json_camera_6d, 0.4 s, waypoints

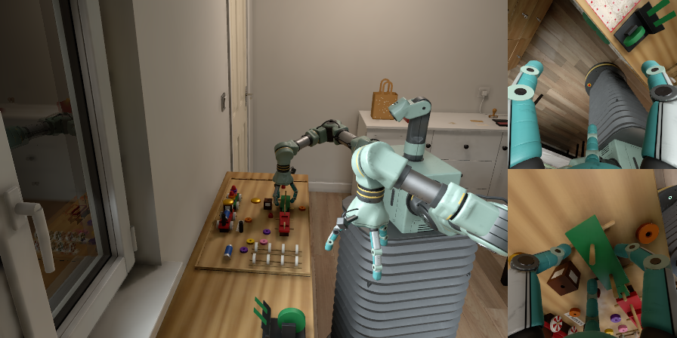R 133 143 1895, 0 92 39, 40 36 -84, 70, tips 0 -43 147, 37 22 147, -37 21 147. L 262 202 975, 0 92 39, -93 -14 35, 142, tips 0 82 147, 71 -41 147, -71 -41 147. Base. Camera 1697, 0 -92 -39
{"right": {"position": [0.133, 0.143, 1.895], "rotation": [0.917, -0.157, 0.367, 0.399, 0.357, -0.845], "gripper": 0.070, "thumb": [0.000, -0.043, 0.147], "index": [0.037, 0.022, 0.147], "middle": [-0.037, 0.021, 0.147]}, "left": {"position": [0.262, 0.202, 0.975], "rotation": [-0.377, 0.363, -0.852, -0.926, -0.144, 0.348], "gripper": 0.142, "thumb": [0.000, 0.082, 0.147], "index": [0.071, -0.041, 0.147], "middle": [-0.071, -0.041, 0.147]}, "base": [0.000, 0.000, 0.000]}

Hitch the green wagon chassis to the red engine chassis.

{"right": {"position": [0.130, 0.141, 1.894], "rotation": [0.900, -0.171, 0.402, 0.436, 0.350, -0.829], "gripper": 0.070, "thumb": [0.000, -0.042, 0.147], "index": [0.037, 0.021, 0.146], "middle": [-0.036, 0.020, 0.147]}, "left": {"position": [0.262, 0.202, 0.975], "rotation": [-0.377, 0.364, -0.852, -0.926, -0.144, 0.348], "gripper": 0.142, "thumb": [0.000, 0.082, 0.147], "index": [0.071, -0.041, 0.147], "middle": [-0.071, -0.041, 0.147]}, "base": [0.000, -0.001, -0.001]}
